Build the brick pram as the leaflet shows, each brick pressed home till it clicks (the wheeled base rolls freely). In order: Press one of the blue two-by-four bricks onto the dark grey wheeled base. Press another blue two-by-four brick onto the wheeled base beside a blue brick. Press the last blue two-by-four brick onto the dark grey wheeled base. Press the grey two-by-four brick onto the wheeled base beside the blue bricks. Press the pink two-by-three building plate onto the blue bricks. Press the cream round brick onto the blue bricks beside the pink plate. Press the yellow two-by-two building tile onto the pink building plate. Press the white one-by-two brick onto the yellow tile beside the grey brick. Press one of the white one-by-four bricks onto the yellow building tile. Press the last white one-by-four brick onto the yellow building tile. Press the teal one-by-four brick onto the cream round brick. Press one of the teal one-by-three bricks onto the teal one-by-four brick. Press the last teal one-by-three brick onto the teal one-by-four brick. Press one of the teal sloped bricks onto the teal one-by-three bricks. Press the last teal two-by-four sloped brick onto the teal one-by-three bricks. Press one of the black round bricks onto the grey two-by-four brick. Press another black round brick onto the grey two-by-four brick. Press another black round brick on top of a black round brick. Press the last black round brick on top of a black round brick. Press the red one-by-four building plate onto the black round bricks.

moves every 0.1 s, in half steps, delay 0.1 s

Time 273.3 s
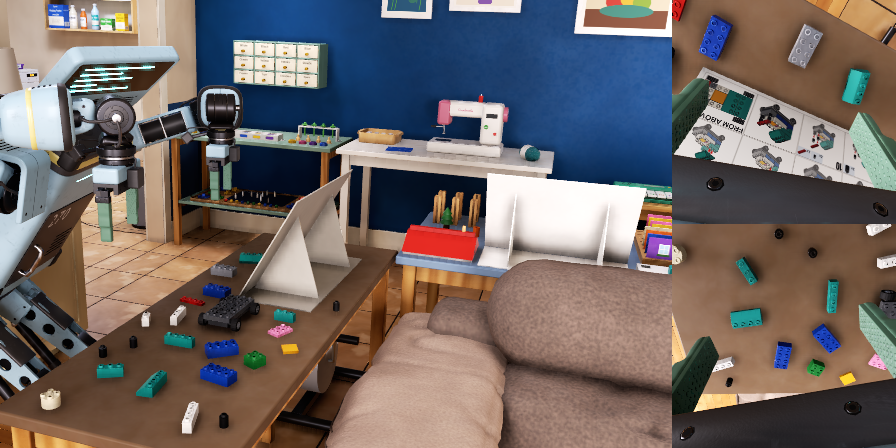C516 R401600561499600500509500600110e328550539 L430607678500600500509500600110e409565751

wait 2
R498500497
R498500492500502500500
R495502487502506499500
R494504482503506498500e485506495
R491504477502508496500e481506495
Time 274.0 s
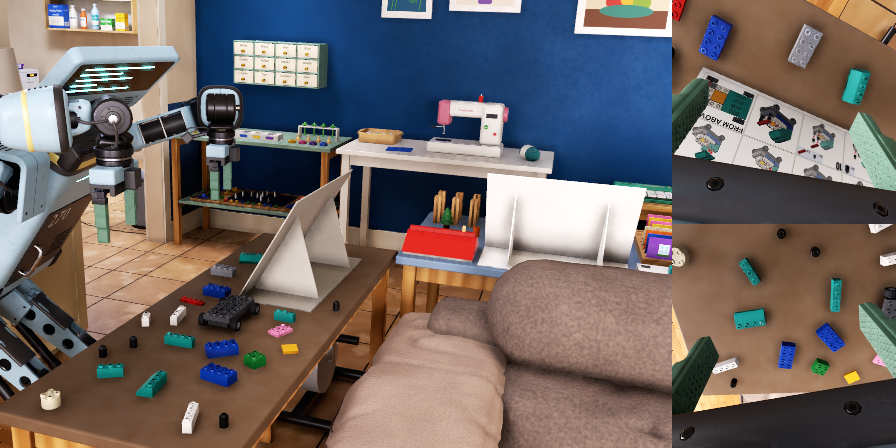C516 R400600558500600502512498599110e326552538 L430607678500600500509500600110e409565751

R489504474501510497500e480512493
R487508473503510498500e479516491
R486510469505510497500e475518489
R485512467505512497500e475522489
R484518465505512497500e474528487
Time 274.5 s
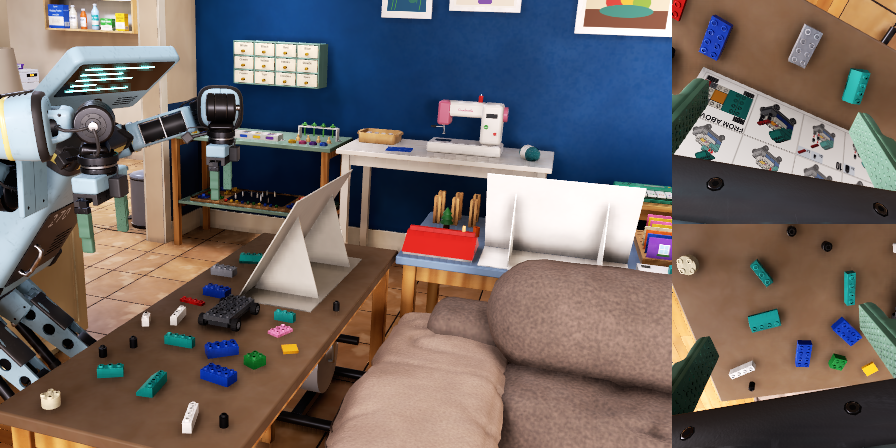C516 R397602551503600505521495598110e321555536 L430607678500600500509500600110e409565751

R485520467506512499500e474530487
R486524469508514498500e477532488
R486528471508514498500e479538487
R487532473508512498500e480542486
R490536478511510498500
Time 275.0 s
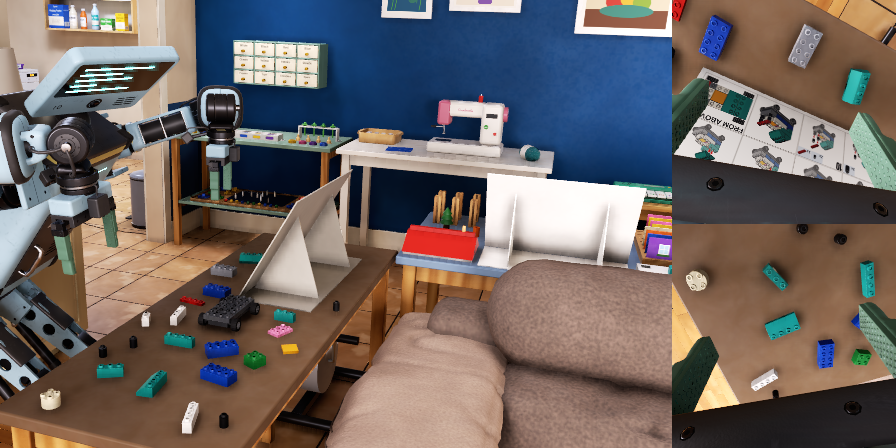C516 R393609542507599512533486593110e313567531 L430607678500600500509500600110e409565751

R495540484511508498500e489546488
R498542489511506498500e494548490
R502544496512504500500e501548490
R508546502510504501500e508550491
R514546508510502501500e514548492
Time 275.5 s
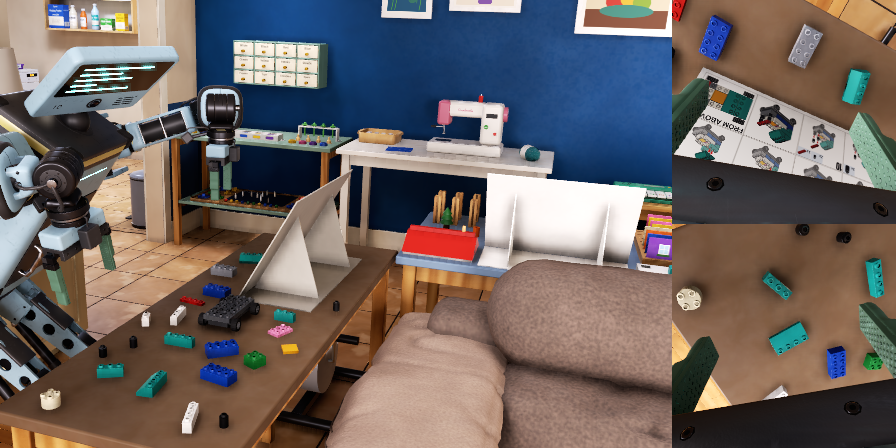C516 R393621540508597522538476589110e312580528 L430607678500600500509500600110e409565751

R518544515510500501500e521548492
R523540519507496500500e526544492
R528538525505494501500
R530536531505494501500
R531532533503492501500e538530499
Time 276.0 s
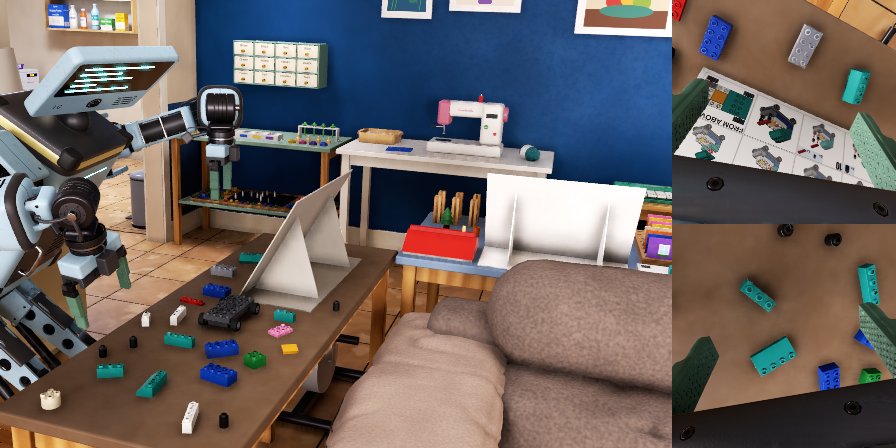C516 R400632547506595530536470589110e320592527 L430607678500600500509500600110e409565751

R533526534501490502500e542520501 Le498498501
R536520535498490501500e548512503
R540516537497490502500e551510505
R537510536494488501500e550502506
R533508534494488501500e543500507
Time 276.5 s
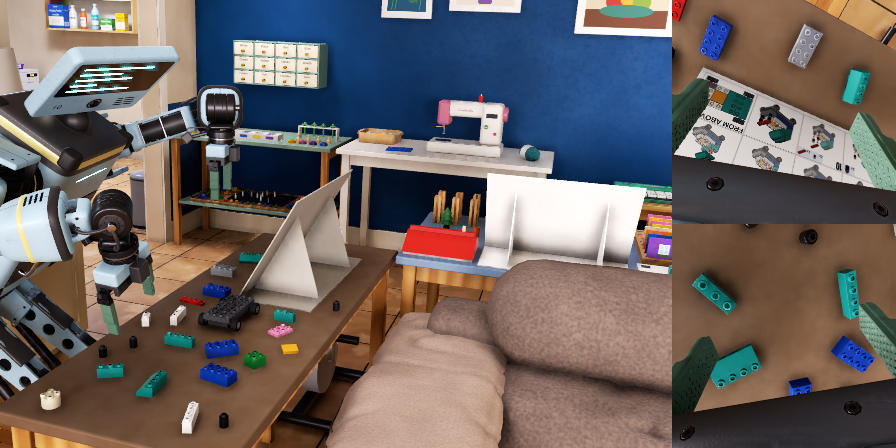C516 R410638556502596528527473592110e333595528 L430607678500600500509500600110e409565751

R531504530493490500500e544496509
R530502529490490499500e542486508
R530498524488490500500e540480509
R527494519488490500500e538482510
R523492517488492500500e531482510
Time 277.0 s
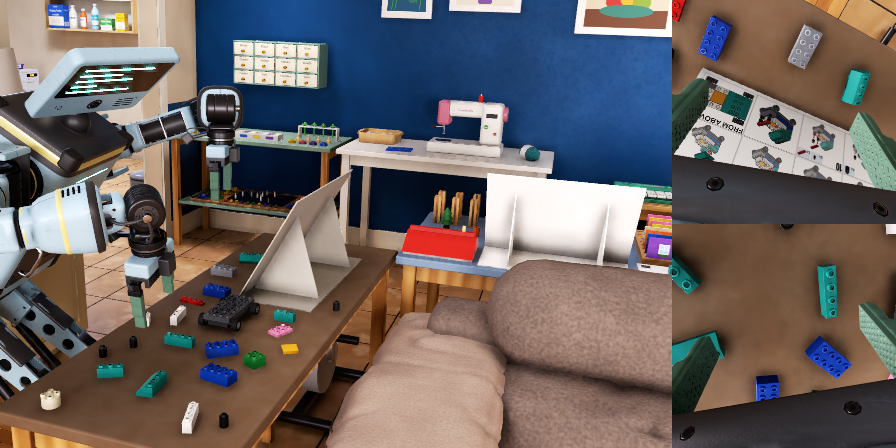C516 R418637563499598518517482597110e344592531 L430607678500600500509500600110e409565751

R520492514488494500500e532482512
R520490511487494498500e527478510
R518492508487494498500e524478509
R515490505488494500500e521478509
R511490503490496499500e518482508
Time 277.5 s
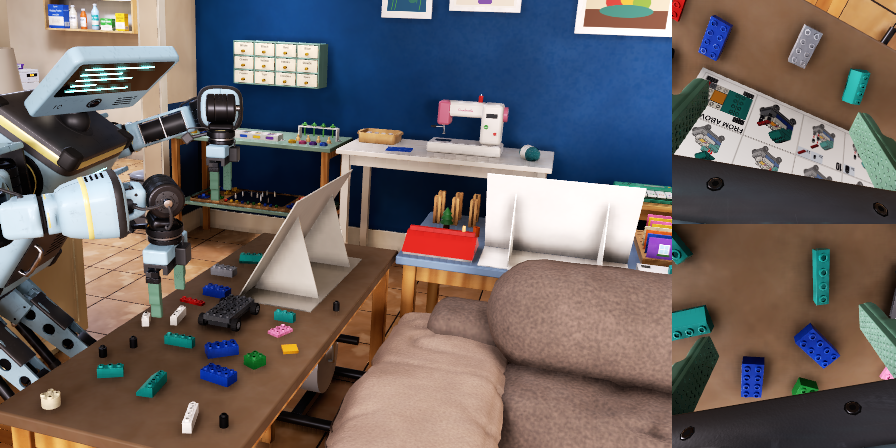C516 R423635566499600508512492599110e350587533 L430607678500600500509500600110e409565751

R510492501493498500500e515486505
R507494500493498500500e511488507
R507494500493498500500
R504496500
R503498501
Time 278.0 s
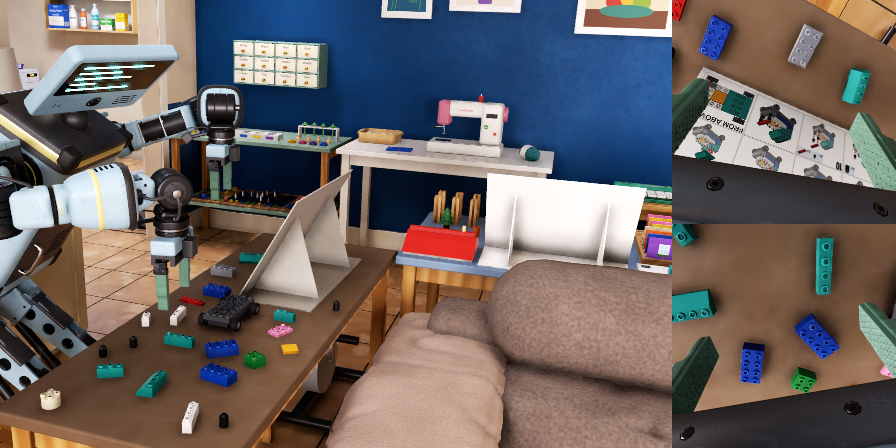C516 R425633566500600500510500600110e354584535 L430607678500600500509500600110e409565751

hold
hold
hold
R500494516499492498500 L505502513
R502490536499482498500e512486509 L514510529
R504500560500472500500 L524532549
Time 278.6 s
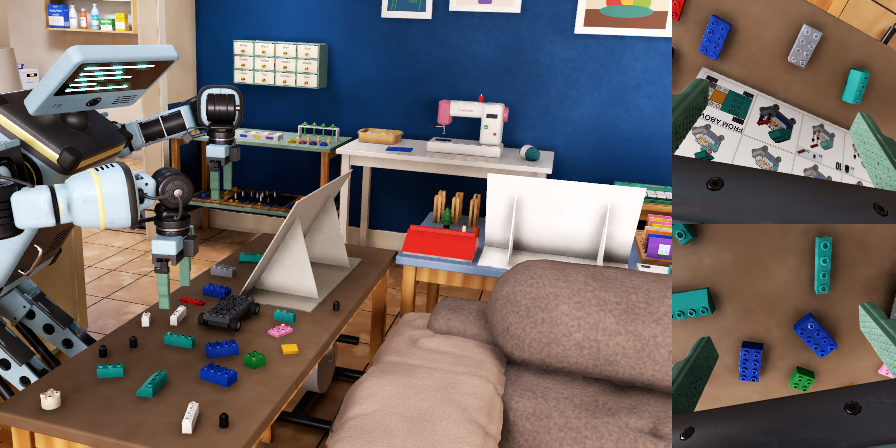C516 R425633568500600500507500600110e355583536 L430607679500600500509500600110e409565752

R506512578498466501500 L530554564
R506520587500464500500 L533562569
R506522587500464500468 L530564568
R505522585500464500500 L525552555
R506520587500464500500e548496535 L518536538
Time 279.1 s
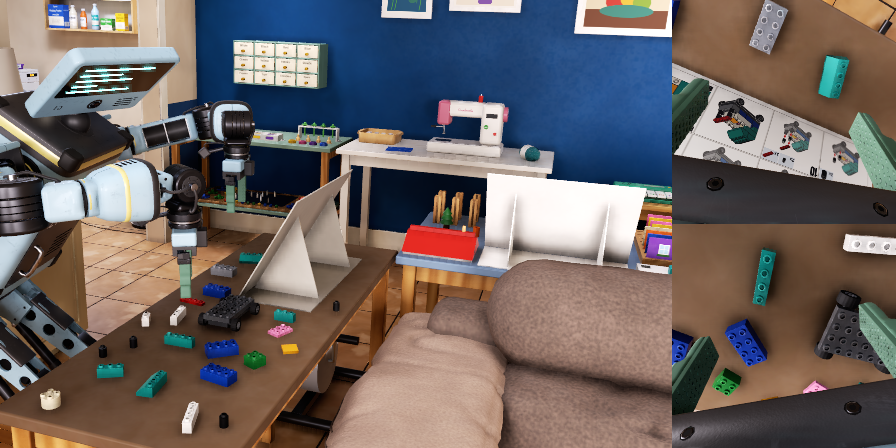C516 R427636588500600500477500597110e365582541 L438620695500600500509500600110e407575766

R506520587500462500500 L509518520
R506520587500462500500
R505522585500464500500 L500502500
R507520584502464499500
R506520587502464499500e545502550
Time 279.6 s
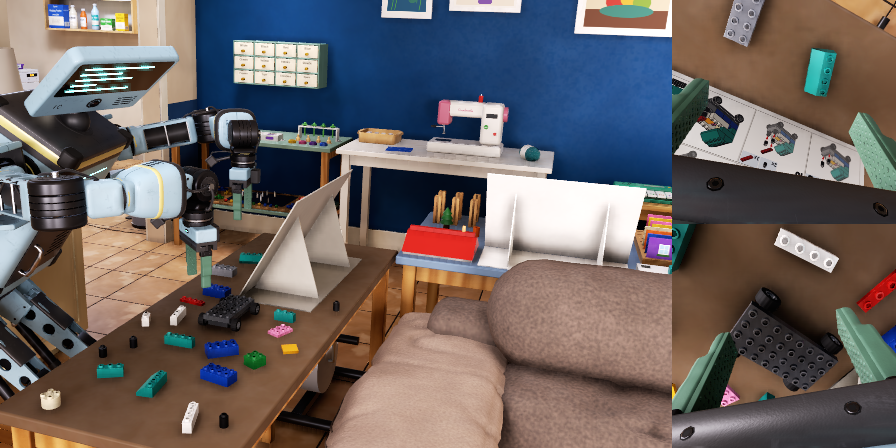C516 R428642614500600499441500581078e381584555 L440625701500600500509500600110e406578770

R506520587500464500500
R506520587500462500500
R505522585500462500500
R507520584500464500500
R506520582502466499500e534508563
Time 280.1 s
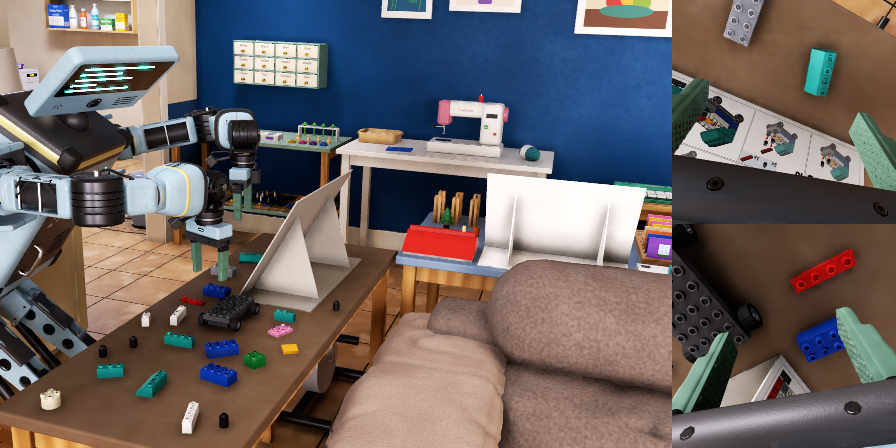C516 R430647636500600500418500558078e391586569 L440625701500600500509500600110e406578770

R505524564501472497500e525506550 Le500496500
R502526540499480498500
R502516520500488500500
hold
R500500500
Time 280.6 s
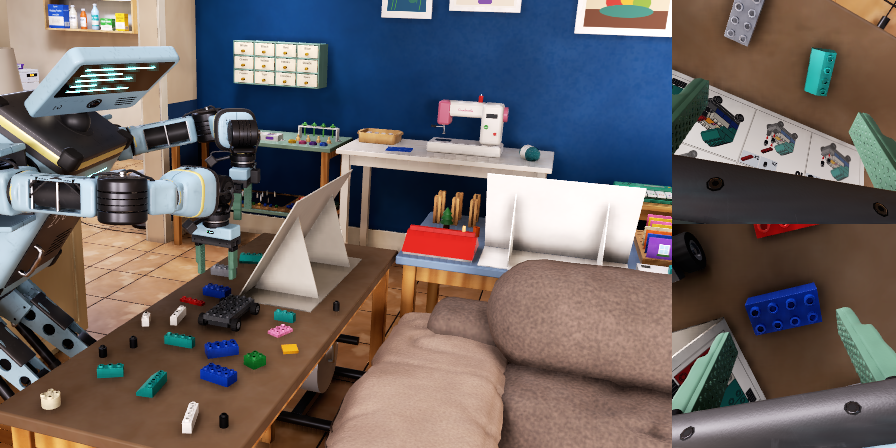C516 R430653651500600500407500537078e397588581 L440625701500600500509500600110e406577770

hold
R499504498
R499524498
R498544497
R500546496
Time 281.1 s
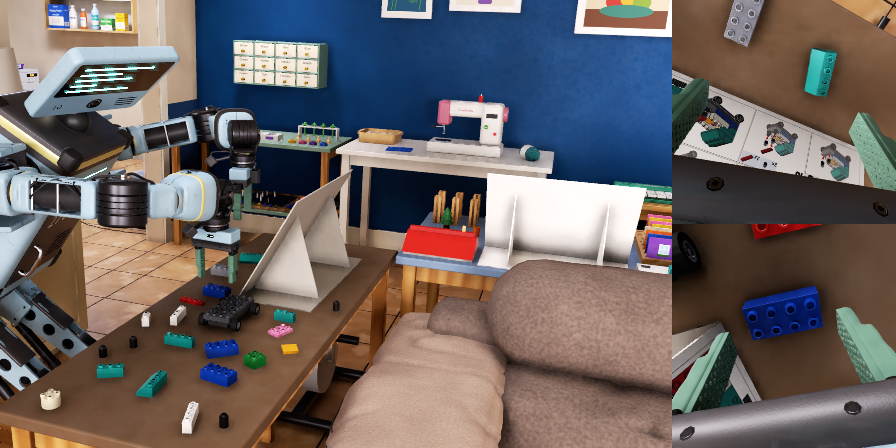C516 R430657650500600500407500537078e397590581 L440625701500600500509500600110e406577770

R501538497
R500526500
R498512501
R500504500
hold
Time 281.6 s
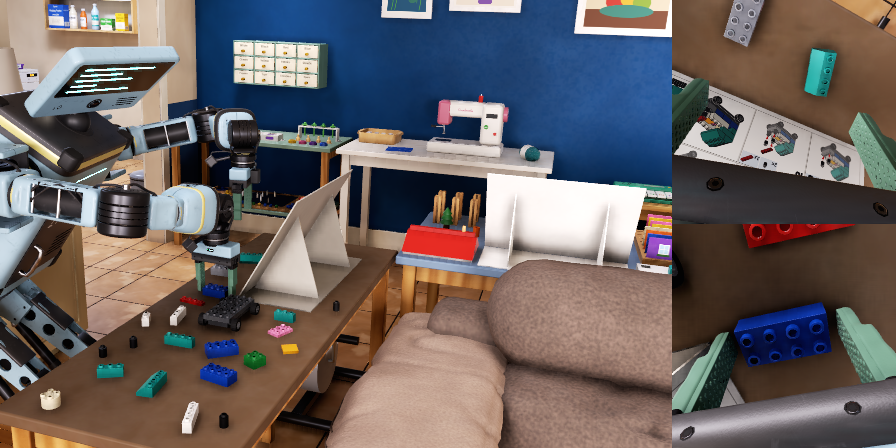C516 R430664650500600500407500537078e397595581 L440625701500600500509500600110e406577770

R500500500
R500498500500500500460
R500498500500500500460
R500500500500500500460
R500500500500500500490
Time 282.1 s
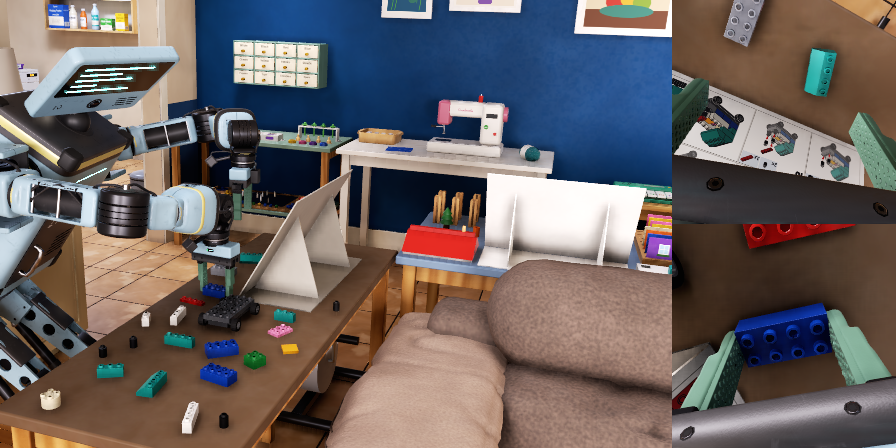C516 R430664650500600500407500537062e397595581 L440625701500600500509500600110e406577770

R500498500500500500490
R500480500500500500490
R501460497e498474497
R503442482500498500500e493462483
R507434464
R511448438500496500500
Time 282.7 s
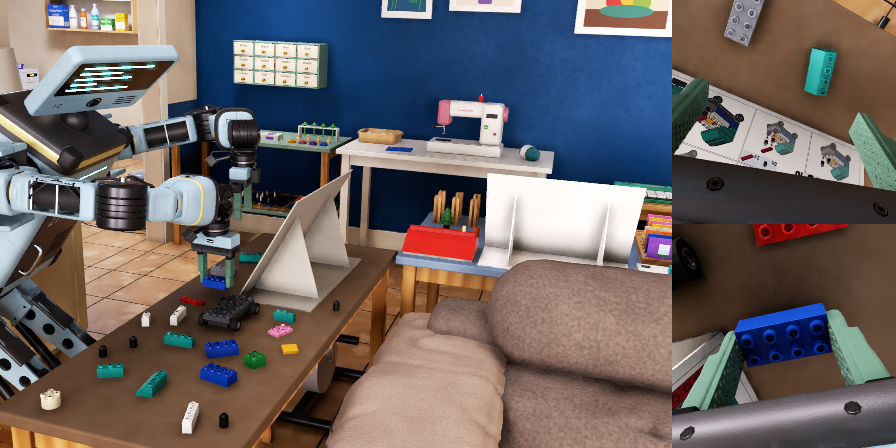C516 R431654647501600500407501537062e396588577 L440626701500600500509500600110e406577770

R518468418500496500500
R519488408
R519496406500498500500e465496444
R518500404500496500500e466498448
R518500404500496500500e466502453
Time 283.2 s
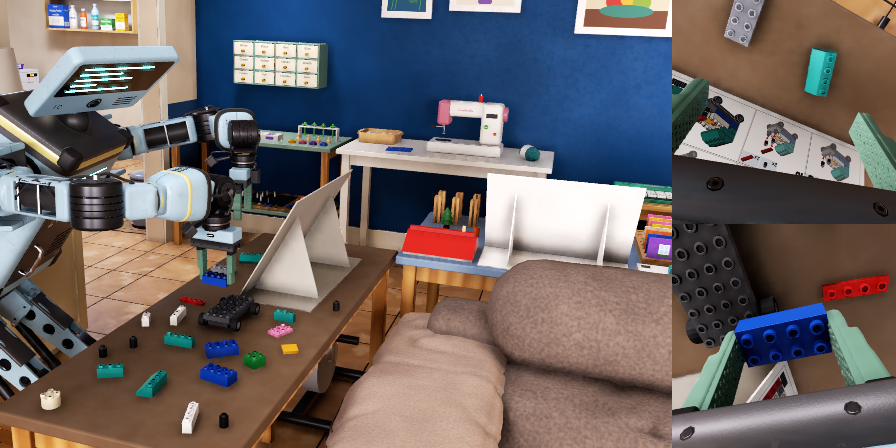C516 R436648624501600501406500534062e387586561 L440625701500600500509500600110e406577770

R518500407498496501500e467502459
R518502418e472504468
R512516445499498498500e480510477
R506528471e492508491
R503520489e499506498
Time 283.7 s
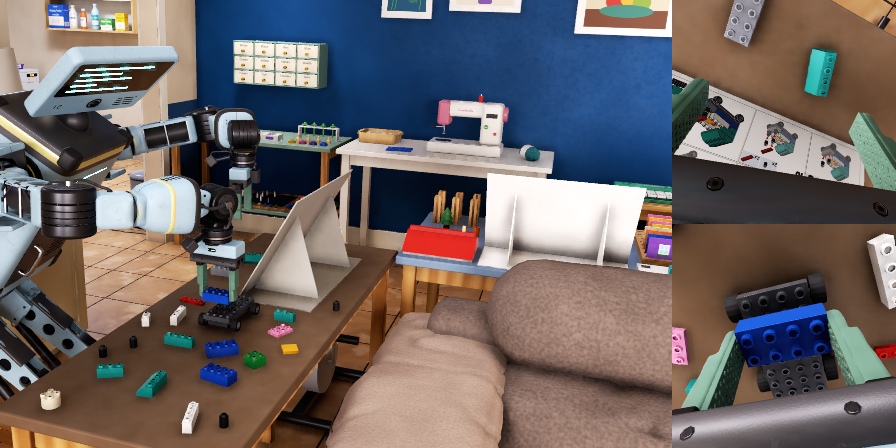C516 R440650604501600500405501531062e380588554 L440625701500600500509500600110e406577770

R501506497500500500500
hold
hold
R501506502
R503510501
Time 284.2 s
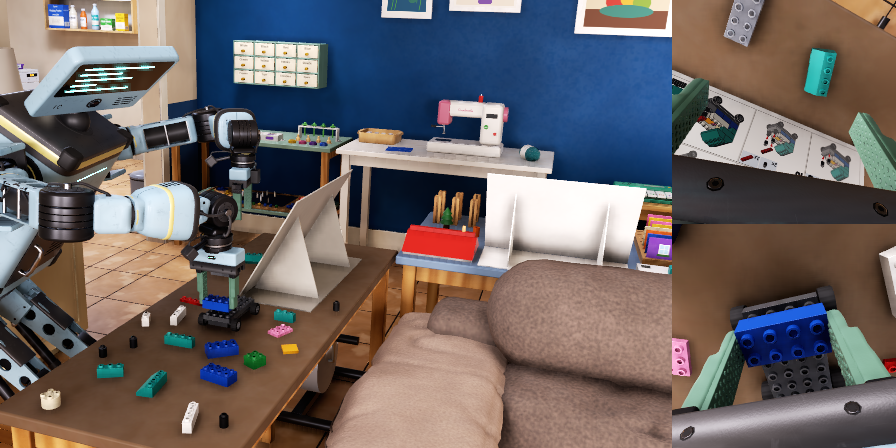C516 R440652603501600500405501531062e380589554 L440625701500600500509500600110e406577770

R502512499
R502510499
R500510500
R500510500500498500500
R500512500
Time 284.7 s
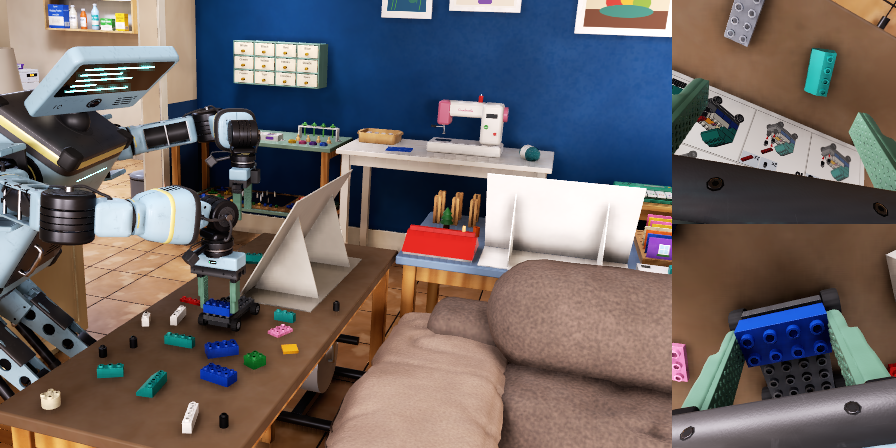C516 R440655603501600500405501531062e380590554 L440625701500600500509500600110e406577770

R500518500
R499526498
R498534497
R498532497
hold
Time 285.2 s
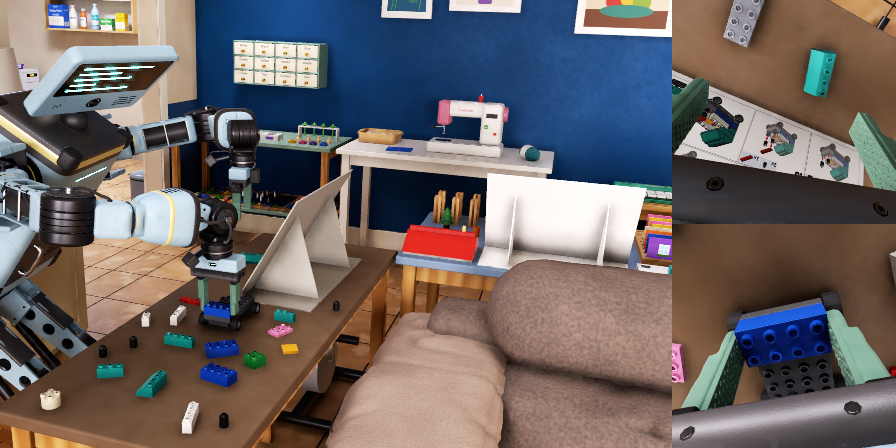C516 R440656603501600501405501530062e380591554 L440625701500600500509500600110e406577770

hold
hold
R498514497
R498502497498500501510
R498500497498500501508
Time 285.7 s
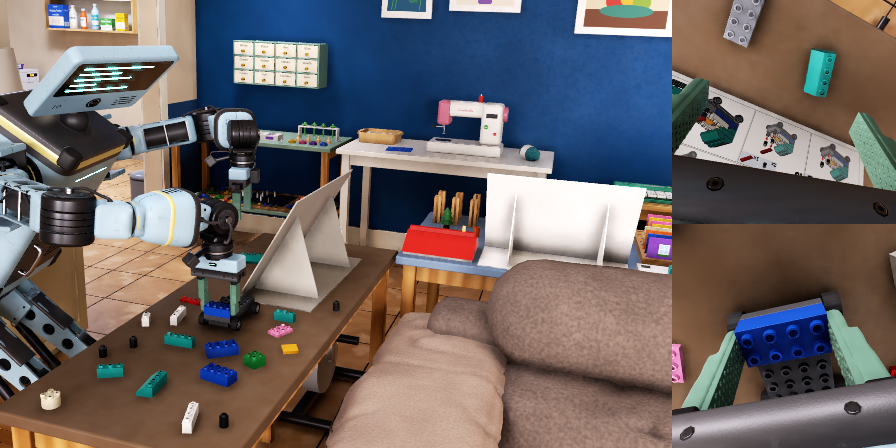C516 R440656603501600500405501530063e380591554 L440625701500600500509500600110e406577770

R499498498500500500500
R500496500
R500496500
R500480500
R501462497
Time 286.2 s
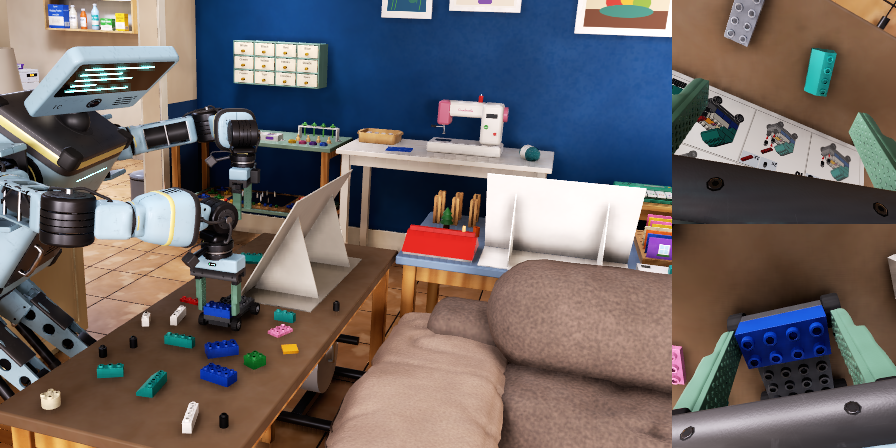C516 R440655603500600500405500530070e380590554 L440625701500600500509500600110e406577770

R504456486500490500500e495478496
R506460474500476500507e491478492
R508480458500470500500e485490486
R509500448500468500500e484502484
R509514444500466500500e484508484
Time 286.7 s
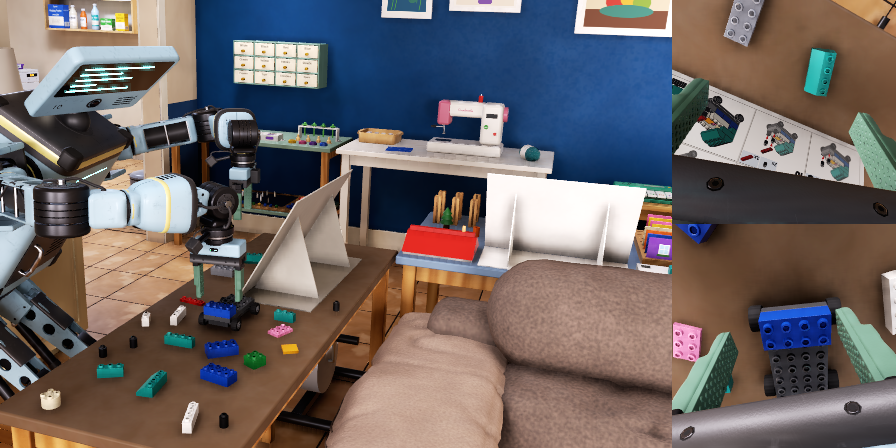C516 R442647596501600500401501513077e377587551 L440625701500600500509500600110e406577770

R510516446500466500500
R510516446498468501500
R510516446500468500500
R510516446500466500500
R511516447499466498500
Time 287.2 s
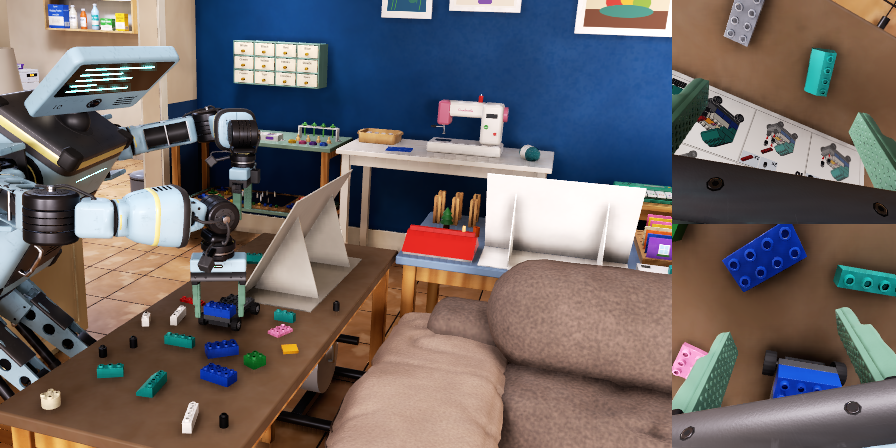C516 R444651581500600501402500481077e374590548 L440625701500600500509500600110e406577770

R508520458499472498500
R505526469500478500500
R503518485500488500500
hold
R500500500
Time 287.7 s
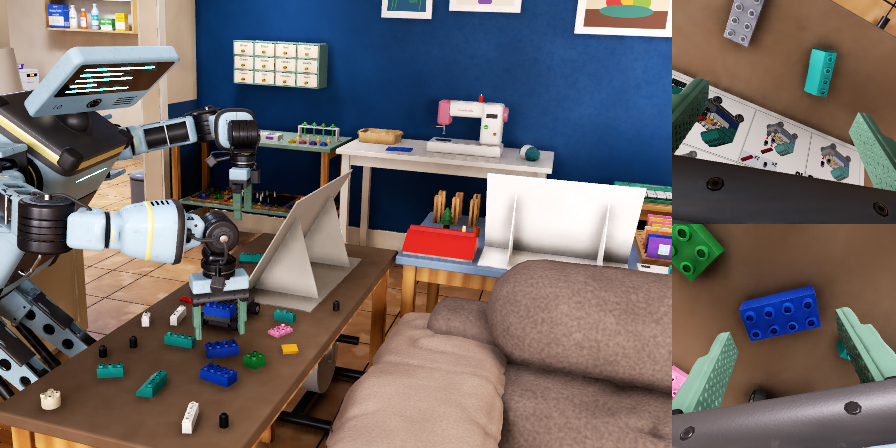C516 R446656572500600501407500462077e373592547 L440625701500600500509500600110e406577770

hold
R500504500
R503518501500498500500
R504532500e508506507
R503536501
R502528499
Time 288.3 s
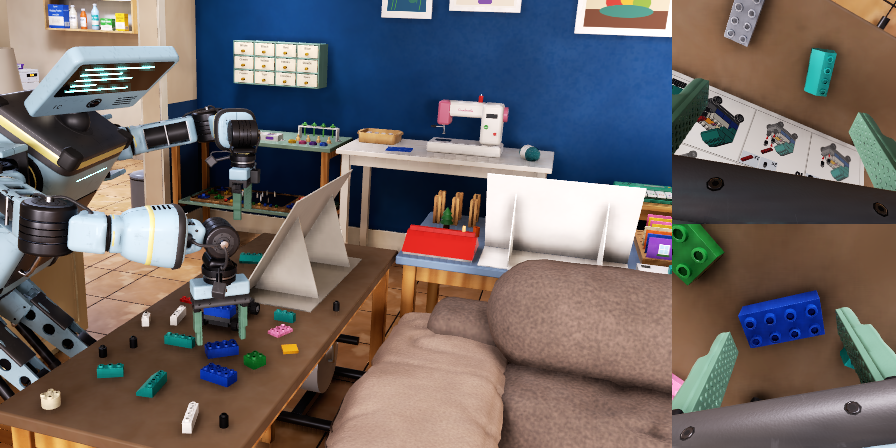C516 R447660572500600501408500461077e374593547 L440625701500600500509500600110e406577770

R500520500
R501510502
hold
R500500500
R500500500500500500460
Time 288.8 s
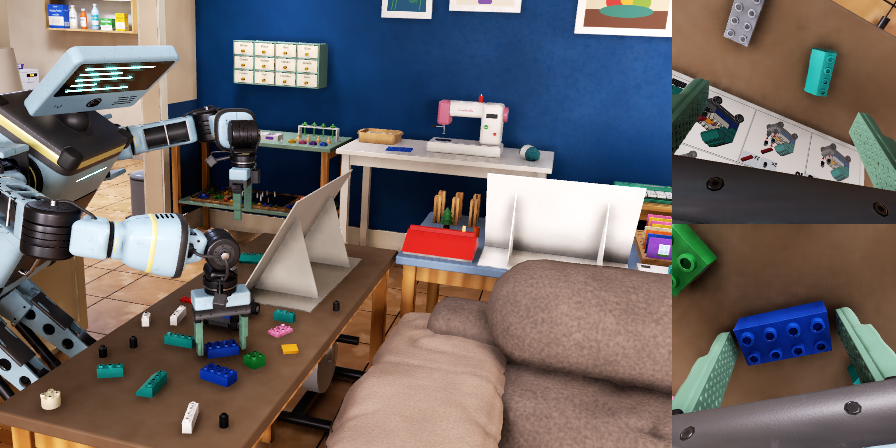C516 R447664572500600501408501461077e374595548 L440625701500600500509500600110e406577770

R500500500500500500460
R500500500500500500460
R500500500500500500490
R500496500500500500490
R500478500500500500490
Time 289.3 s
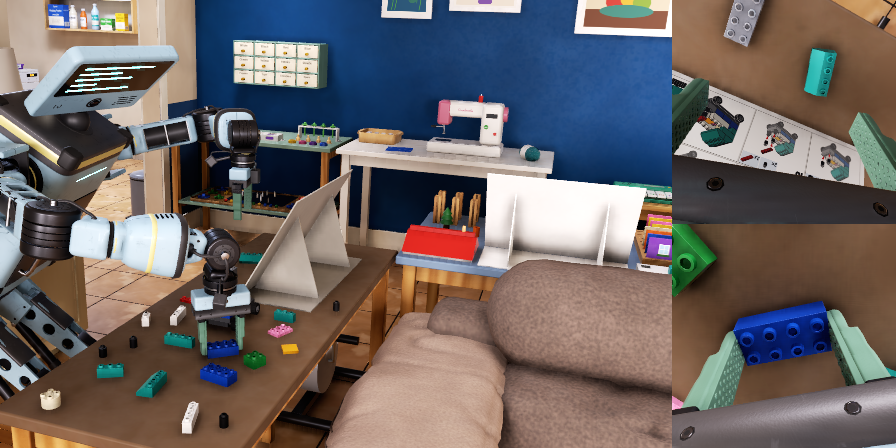C516 R447664572500600501408500461062e374595548 L440625701500600500509500600110e406577770

R500456504500502500500
R497440518500514500500
R495434535500526500500
R495444556500534500500e513472511
R495462572501536502500e520476519
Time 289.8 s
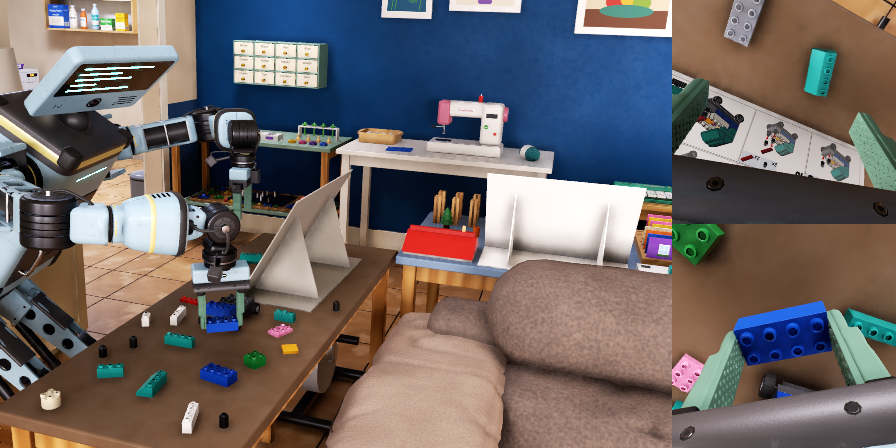C516 R446649580501600501402501478062e375589548 L440625701500600500509500600110e406577770

R494478582501536502500e526484524
R493486585500536500500
R493492585500536500500
R493494585501536502500
R494504582501536502500
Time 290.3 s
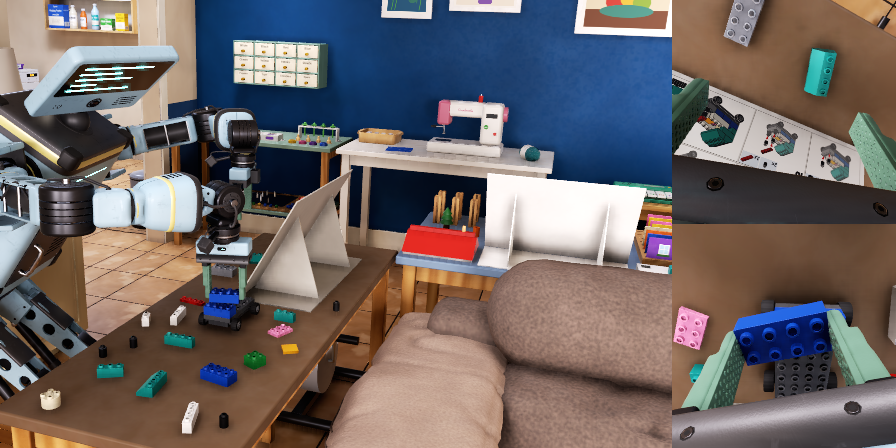C516 R444645603500600500401500512062e382586556 L440625701500600500509500600110e406577770

R496518574500534500500e530502536
R496534546500524500500e516510521
R499540519502512499500e507516508
R500530504
hold
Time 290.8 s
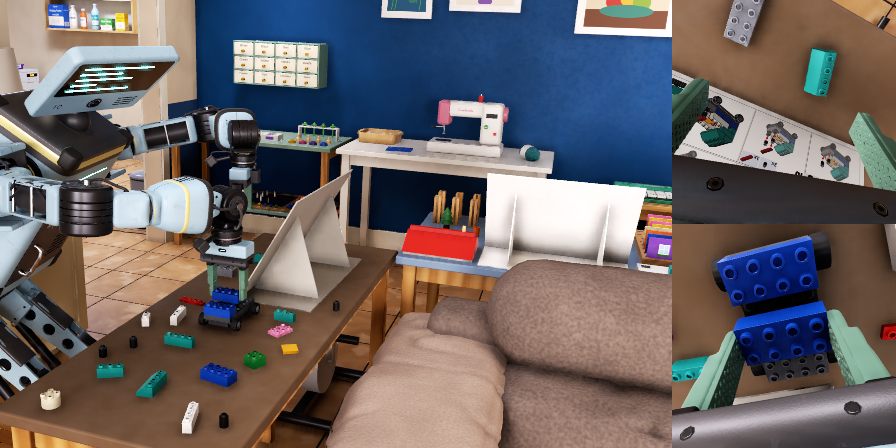C516 R444653614501600501405500530062e386589561 L440625701500600500509500600110e406577770

hold
hold
hold
R498504489
R495508484
R496508489
